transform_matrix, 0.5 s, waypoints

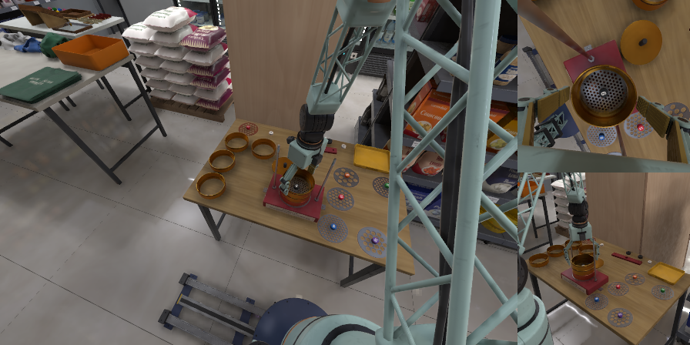R 581 238 151, 0 0 -100, 87 -50 0, 160. Base. Camera 51 235 854, 58 21 -79, 34 -94 0
matrix: 0.497 0.868 0.001 0.581 0.868 -0.497 0.001 0.238 0.002 0.001 -1.000 0.151; gripper: 0.160
base: 0.000 0.000 0.000

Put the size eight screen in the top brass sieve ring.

matrix: 0.501 0.866 0.004 0.576 0.866 -0.501 0.002 0.239 0.004 0.002 -1.000 0.169
